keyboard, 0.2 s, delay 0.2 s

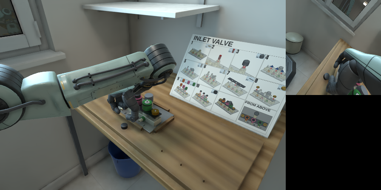R -74 382 492, -2 100 2, -75 -3 66, 18, tips 23 31 129, 23 82 131, 8 53 89, -13 48 79. Base. Camera 448, -1 52 86, 100 2 0

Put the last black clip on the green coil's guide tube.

> f9 s1 q1
